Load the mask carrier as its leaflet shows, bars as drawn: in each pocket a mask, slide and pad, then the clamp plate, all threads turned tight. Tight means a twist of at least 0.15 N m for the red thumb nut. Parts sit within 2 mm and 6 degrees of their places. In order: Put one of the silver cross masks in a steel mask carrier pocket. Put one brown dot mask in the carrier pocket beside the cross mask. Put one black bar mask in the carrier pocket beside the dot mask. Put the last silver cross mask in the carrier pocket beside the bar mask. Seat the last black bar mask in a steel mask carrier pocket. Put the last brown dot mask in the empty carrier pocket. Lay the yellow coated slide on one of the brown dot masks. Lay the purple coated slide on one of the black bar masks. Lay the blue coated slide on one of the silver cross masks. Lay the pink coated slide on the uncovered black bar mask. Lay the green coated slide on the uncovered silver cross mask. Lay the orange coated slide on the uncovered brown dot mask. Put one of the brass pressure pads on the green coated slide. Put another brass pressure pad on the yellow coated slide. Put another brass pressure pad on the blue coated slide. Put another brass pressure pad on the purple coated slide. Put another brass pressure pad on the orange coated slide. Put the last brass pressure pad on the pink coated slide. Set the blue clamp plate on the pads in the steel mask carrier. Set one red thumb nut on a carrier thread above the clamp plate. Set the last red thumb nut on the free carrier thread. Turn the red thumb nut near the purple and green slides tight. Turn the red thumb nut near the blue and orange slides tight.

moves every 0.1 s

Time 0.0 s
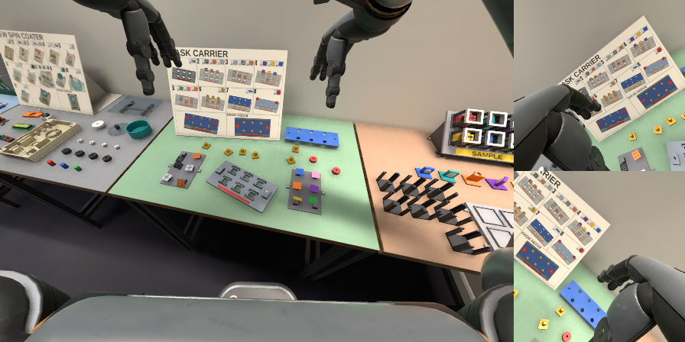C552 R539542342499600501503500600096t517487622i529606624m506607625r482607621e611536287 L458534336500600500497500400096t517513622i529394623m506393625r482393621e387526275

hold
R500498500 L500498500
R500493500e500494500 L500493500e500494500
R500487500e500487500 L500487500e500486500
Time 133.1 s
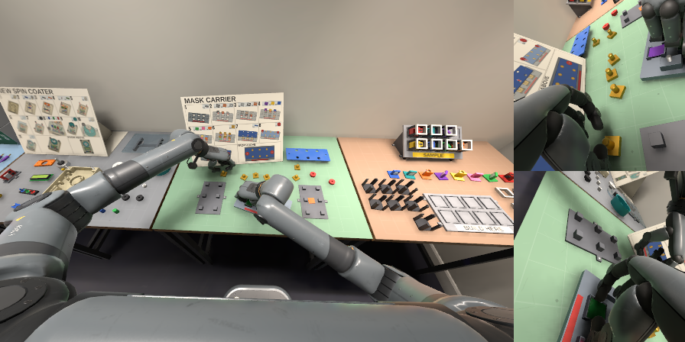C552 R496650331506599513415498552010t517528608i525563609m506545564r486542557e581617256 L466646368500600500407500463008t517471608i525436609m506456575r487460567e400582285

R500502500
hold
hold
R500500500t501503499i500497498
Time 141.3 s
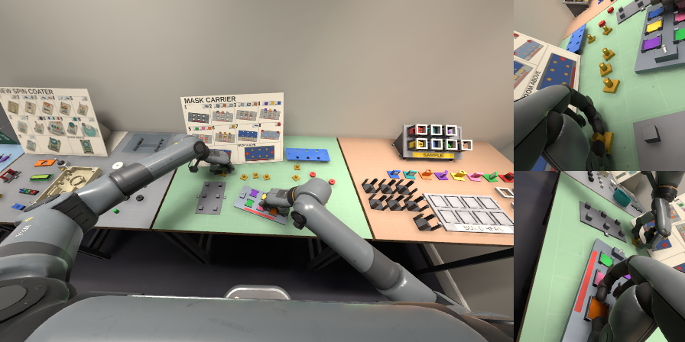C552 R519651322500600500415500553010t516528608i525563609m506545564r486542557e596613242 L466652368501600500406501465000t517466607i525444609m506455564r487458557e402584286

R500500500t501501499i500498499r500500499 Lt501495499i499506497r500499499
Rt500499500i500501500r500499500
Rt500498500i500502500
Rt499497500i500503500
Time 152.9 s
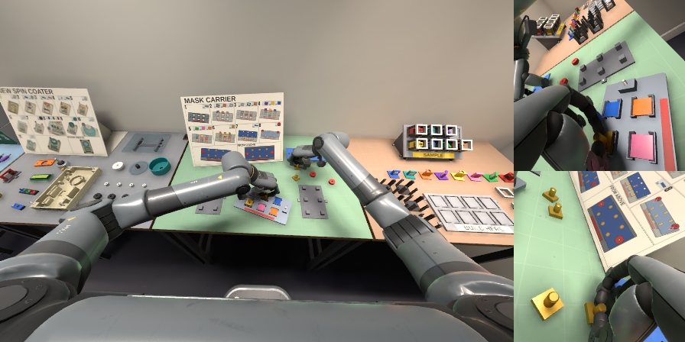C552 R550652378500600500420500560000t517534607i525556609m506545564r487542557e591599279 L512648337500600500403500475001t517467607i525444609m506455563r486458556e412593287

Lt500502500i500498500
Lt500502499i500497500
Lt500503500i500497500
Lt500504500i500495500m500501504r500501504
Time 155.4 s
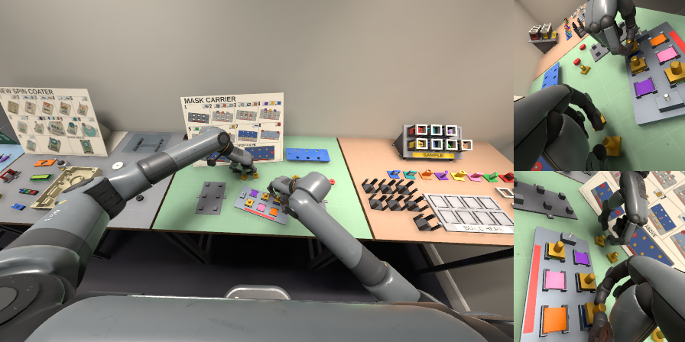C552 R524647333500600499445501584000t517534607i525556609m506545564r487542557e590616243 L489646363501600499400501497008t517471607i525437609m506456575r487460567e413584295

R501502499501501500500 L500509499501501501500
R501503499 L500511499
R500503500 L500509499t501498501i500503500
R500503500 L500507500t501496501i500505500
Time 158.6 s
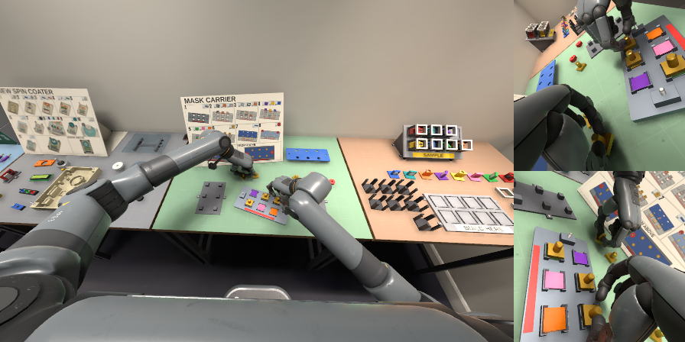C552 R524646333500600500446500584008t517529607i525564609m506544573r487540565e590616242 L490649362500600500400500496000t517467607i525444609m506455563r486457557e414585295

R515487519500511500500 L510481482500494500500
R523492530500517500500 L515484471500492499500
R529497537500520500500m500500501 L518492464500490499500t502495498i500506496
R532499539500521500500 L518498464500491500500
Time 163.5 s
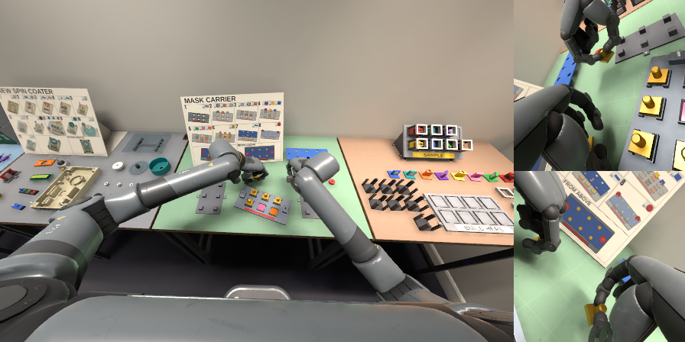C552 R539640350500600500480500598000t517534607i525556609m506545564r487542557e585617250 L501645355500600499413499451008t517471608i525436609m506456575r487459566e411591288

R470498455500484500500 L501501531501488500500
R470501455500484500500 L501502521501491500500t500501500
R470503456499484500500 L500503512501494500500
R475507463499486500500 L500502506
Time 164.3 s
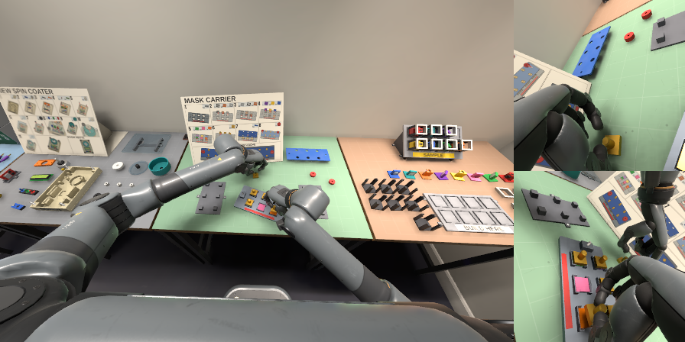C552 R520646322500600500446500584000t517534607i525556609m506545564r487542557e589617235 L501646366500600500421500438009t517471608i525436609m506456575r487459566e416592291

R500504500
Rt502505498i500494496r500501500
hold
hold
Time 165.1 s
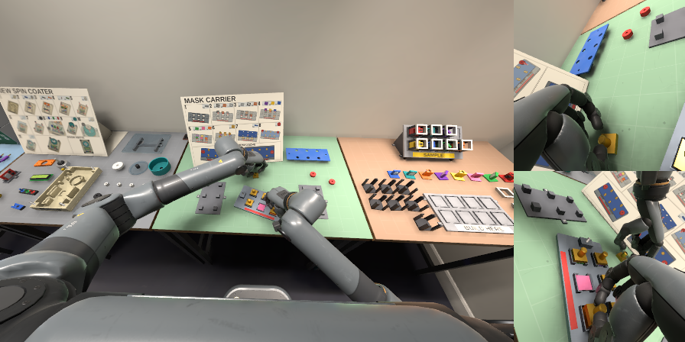C552 R520647322500600500453500588000t517533607i525556609m506545564r486543556e587618233 L502649365500600500421500438009t517471608i525436609m506456575r487459566e417593290

R500502500 L501508500t500495500i499505500
R500502500 L500505500
R500502500 Li499505500
Lt500498500i499505500
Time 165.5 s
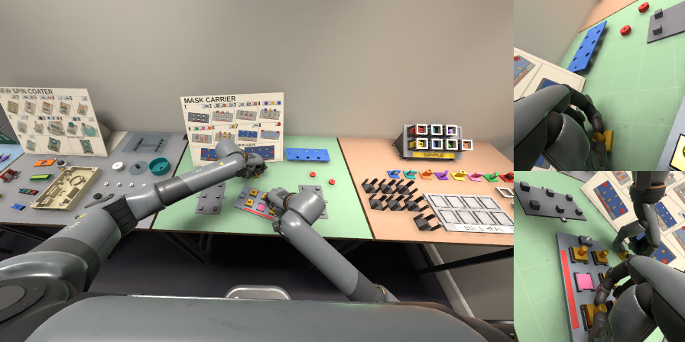C552 R519648322500600500454500589000t517533607i525556609m506545564r486543556e586618232 L502651365500600500421500438002t517467608i525441609m506456575r487459566e418594290

Lt500498500i499505500
Lt500501499i500501499
L500501500t501498498i500502498m500500498r500500499
Lt502496497i500504496m500500497r500500497
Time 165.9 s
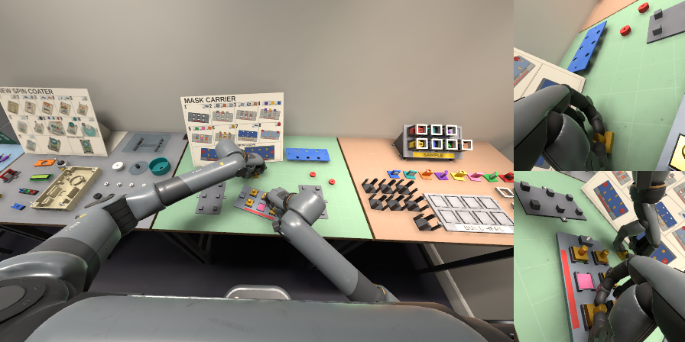C552 R519648322500600500454500589000t517533607i525556609m506545564r486543556e586618232 L502652365500600500421500438001t517468607i525443609m506456575r487459566e418594290

hold
Lt501494498i500506498m500500497r500500497
Lm500500497r500500497
Lm500500497
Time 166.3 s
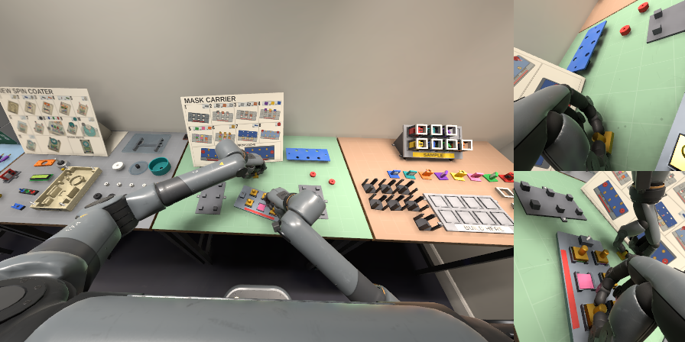C552 R519648322500600500454500589000t517533607i525556609m506545564r486543556e586618232 L502652365500600500421500438000t517467607i525444609m506456571r487459562e418594290

Rt502504499i500495497 Lm500500497r500500497
Rt501502500i500498499 Lm500500497r500500497
R500499500t500499500i500501500
Li500505497m500500497r500499497
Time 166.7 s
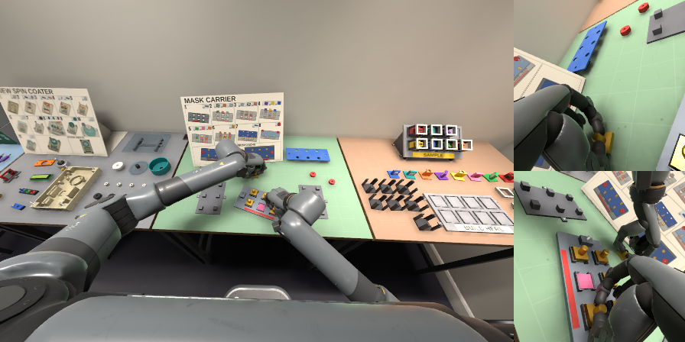C552 R519648322500600500454500589001t517533607i525556609m506545564r486543556e586618232 L502652365500600500421500438000t517467607i525444609m506456567r487459559e418594290

Rt500498500i500502500
Rt500498500i500502500
Rt500495501i501505500m500500501 Lm500499498r500499499
Rt500496500i500506500m500499505r500499504 Lt501496499
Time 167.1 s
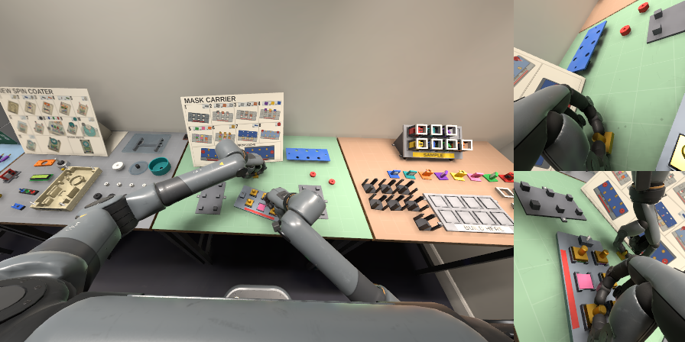C552 R519648322500600500454500589006t517530608i525559609m506545564r486543556e586618232 L502652365500600500421500438000t517467607i525444609m506456565r487458557e418594290

Rt500498500m500500506r500499505 Lt501498499i500503498
Rt500501500m500500506r500499505 Lt500498500i500502499m500500501r500500501
R500494500m500500506r500499505 Lm500500502r500500502
R501487501m500500505r500499505 L500499500m500500503r500501503
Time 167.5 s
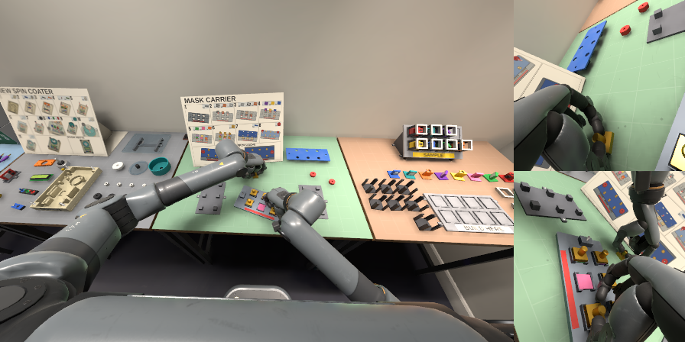C552 R520648322500600500454500589009t517528608i525564609m506544570r487542562e586618233 L502652365500600500421500438001t517467607i525444609m506455564r486458557e418594290

R508487512500502500500r500499504 L500494500
R517491527500506499500m500500502 L500488499500502499500
R522493537500508500500 L502480493500505500500
R525493541500509500500 L503474484500507500500
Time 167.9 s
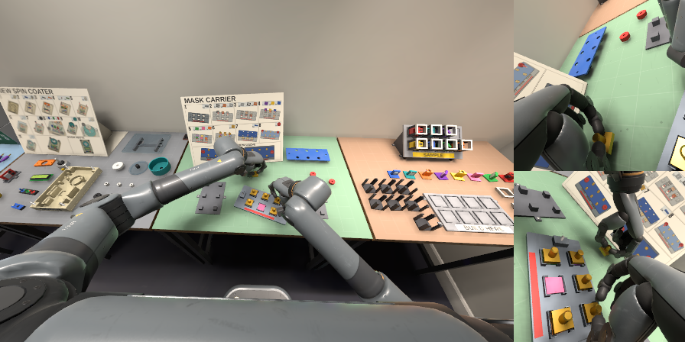C552 R526643332500600500460500592009t517529608i525564609m506544575r487541566e586618239 L502647364500600500419500441001t517467608i525444609m506455567r487459559e416593290

R527492543500509500500 L505476472500510500500t501496499i500504498
R527492543500509500500 L507483460499512500500
R526492543501509499500 L507491453499512500500t501495498i499505497m500500499r500499499e483496490
R527492543501509499500 L507497452499512500500t501495498i499506497m500500498r500499498
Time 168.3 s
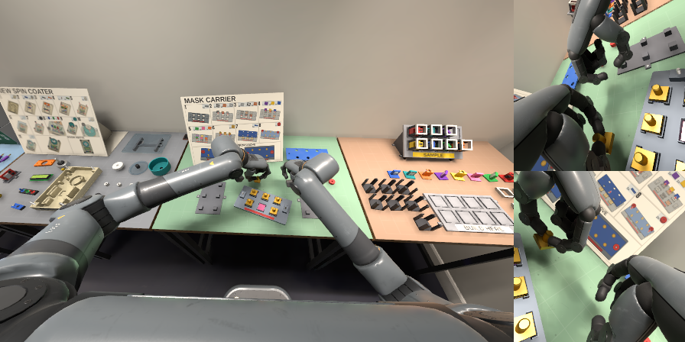C552 R538639351500600500473500596009t517529608i525564609m506544575r487541566e585616252 L504639348500600500411500455001t517467608i525444609m506455566r487458559e409590287

R527492543501509500500 L507501454500512500500t502494498
R527492543500509500500 L507505456500511500500t502494498i500507497m500500498
R527492543500510499500 L507509463499509500500r500500499
R527492543501510499500 L505513474499508500500
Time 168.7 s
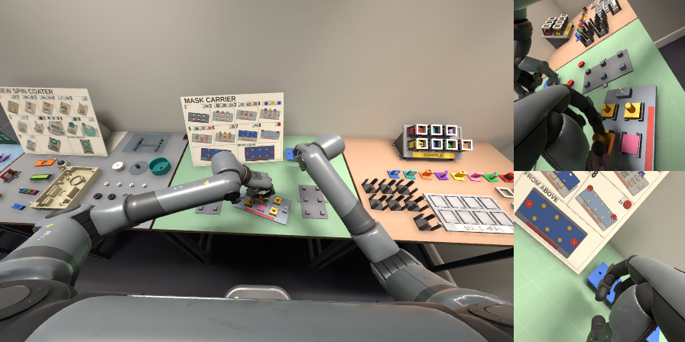C552 R548636368500600499485501599009t517529608i525564609m506544575r487541566e584612266 L507640331500600500405500469000t517466608i525444609m506455564r487458557e405591282

R526492542501509500500 L502514485499506500500
R525492541501508500500 L501513494
R522494536501507500500 L500508499500501500500
R518495529501506500500
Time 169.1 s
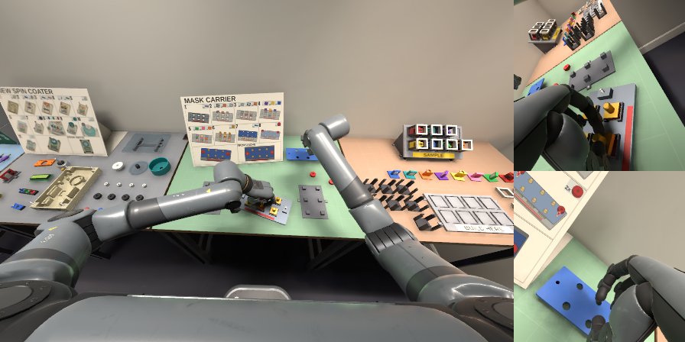C552 R561633387500600499500501600009t517529608i525564609m506544575r487541566e582605279 L508646325500600500403500476000t517466608i525444610m506455564r486458557e405593280

R513496521501505499500
R509497514501504499500
R504498507
hold
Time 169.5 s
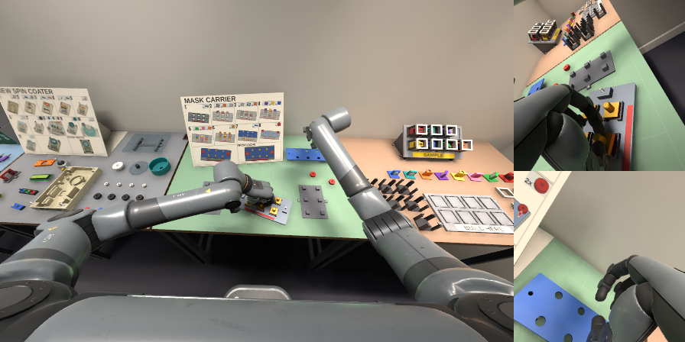C552 R565631394500600500505500600009t517529608i525564609m506544575r487541566e581601284 L508646325500600500403500476000t517466608i525444610m506455564r486458557e405593281

hold
L500501499500495500500
L500501499500491500500
L500502499500493500500
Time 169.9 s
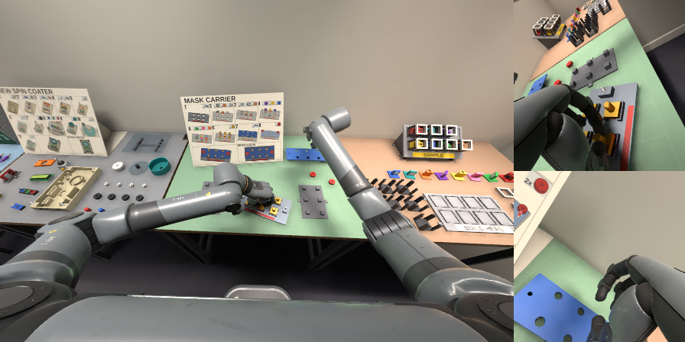C552 R565631394501600500505500600009t517529608i525564609m506544575r487541566e581601284 L508646325500600499405500469000t517466608i525444610m506455564r486458557e405594279

L501503499
L501503499
L500502500
hold
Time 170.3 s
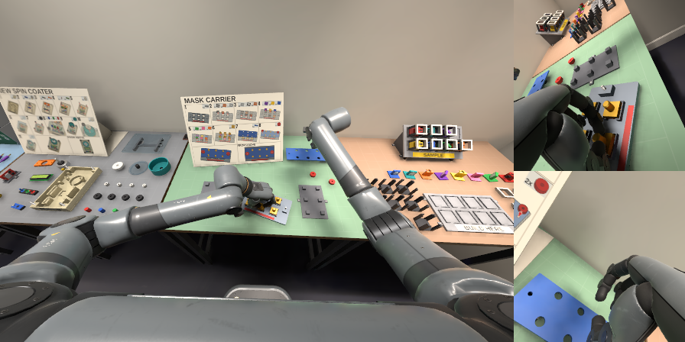C552 R565631394501600500505500600009t517529608i525564609m506544575r487541566e581601284 L508647325500600500406500467000t517466608i525444610m506455564r486458557e405596278

L500501500
L500501500
hold
hold
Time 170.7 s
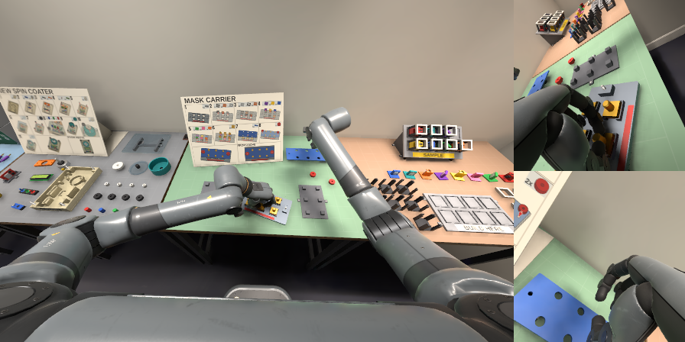C552 R565631394501600500505500600009t517529608i525564609m506544575r487541566e581601284 L508648325500600500406500467000t517466608i525444610m506455564r486458557e405596278

Lt501497499i500504498
L500500500t500499500i500501500
Lt500501500i500499500
Lt500502500i500498500
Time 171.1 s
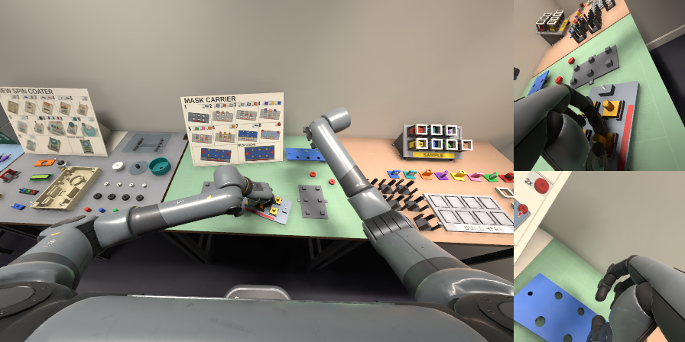C552 R565631394501600500505500600009t517529608i525564609m506544575r487541566e581601284 L508648325500600500406500467001t516468608i525444610m506455564r486458557e405596278

Lt500502500i500497500
Lt500503500i500497500
Lt501505500i501493500m500501504r500501504
Lt501503499m500501507r500501505
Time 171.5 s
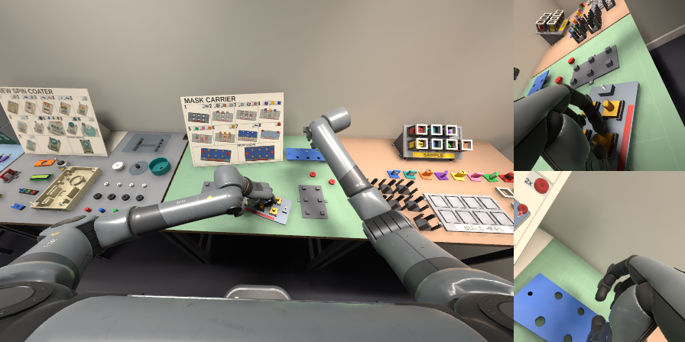C552 R565631394501600500505500600009t517529608i525564609m506544575r487541566e581601284 L508648325500600500406500467008t517472608i525438610m506456566r487458559e405596278

Lt501500499i500496499m500501507r500501505
Ri500501501 Lt500499500m500500506r500501505
Rt500496505i500507508m500500508 Lm500500504r500501505
Rt499482514i502522515m500507527 Lm500500503
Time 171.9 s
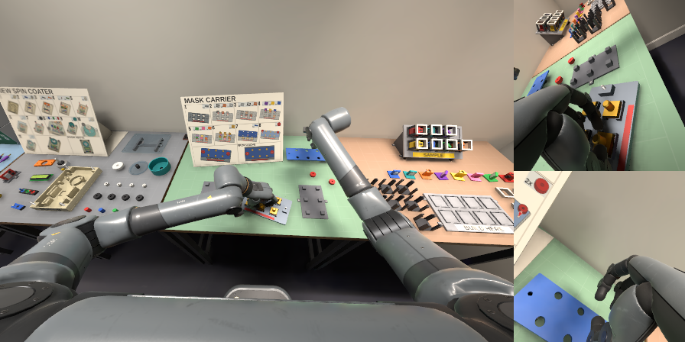C552 R565631394501600500505500600013t517527611i526568615m506543579r487541566e581601284 L508648325500600500406500467009t517472608i526436609m506457573r487460565e405596278

Rt500470515i503535513m500533545
Rt500465509i503533506m500557540
Rt501475501i502518500m500548523
Ri501506499m500531504 Lm500500501
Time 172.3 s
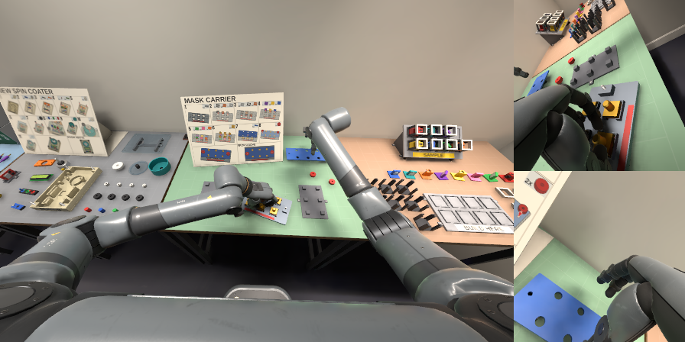C552 R565631394501600500505500600089t517492623i529603624m506592625r487541566e581601284 L508648325500600500406500467009t517472608i526436609m506457574r487460566e405596278

Rt500495498i500503499m500516499
hold
Rm500505500
Rt500499500
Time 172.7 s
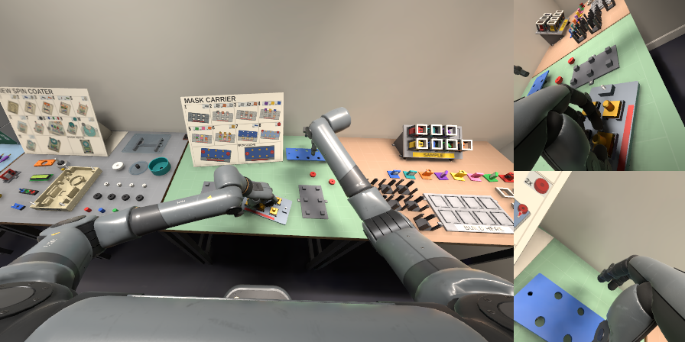C552 R565631394501600500505500600096t517487622i529606623m506607624r487541566e581601284 L508648325500600500406500467009t517472608i526436609m506457575r487460566e405596278

R500504500 L500495500
R500510500t500505502i500498501m500499500 L500488500
R501517500t500506502i499495501 L490484500500499500500
R501521500t500510503i499493502m500497501 L474485502500498500500
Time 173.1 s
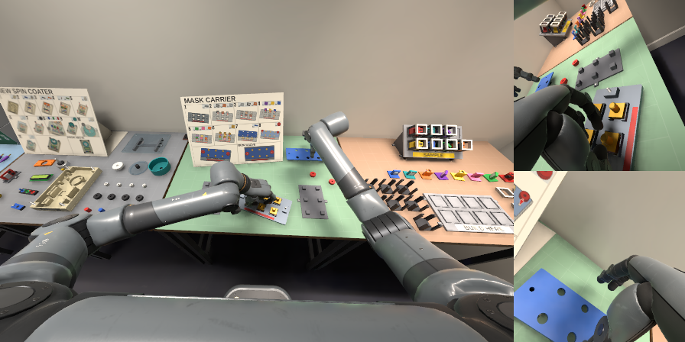C552 R565636395501600500505500600096t517490623i529604624m506606624r487541566e580602283 L506643325500600500406500467009t517472608i526436609m506457575r487460566e403594278

R500520500t500501500i500496500m500497500 L460486502499497500500
R499515500t500501500i500499500m500498500 L453487503499497500500
R499508500t500504501i500498501m500496500r500500499 L450488503500497500500
Rt500499500i500501500m500498500r500500501 L450487504500497500500
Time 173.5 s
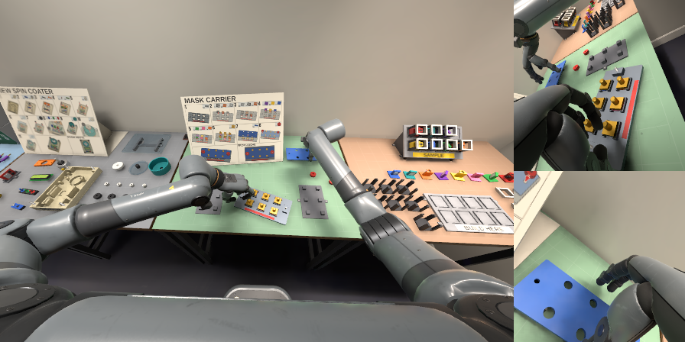C552 R565642395501600500505500600091t517494624i528600625m506603624r487541566e579603282 L487638327500600500407500462009t517472608i526436609m506457575r487460566e390582270

Rm500498500 L450487503500497500500
L450488503500496500500
L450489504500496500500
R500500500 L451488504500497500500
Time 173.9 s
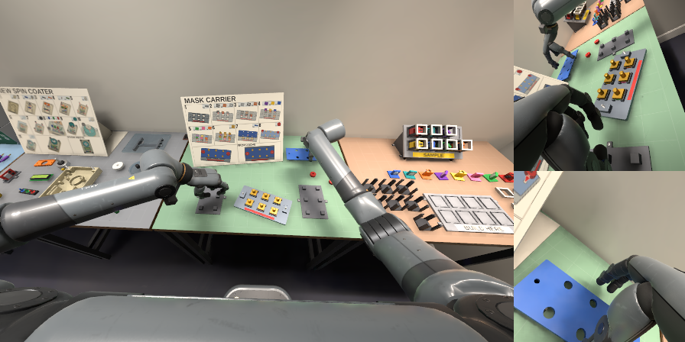C552 R565642395501600500505500600092t517493624i529601625m506601625r487541567e579603282 L462631328501600500410501457009t517472608i526436609m506457575r487460566e379565259

L457489503499497501500
L465491503499498501500
L474494502500499500500
L482496502500499500500
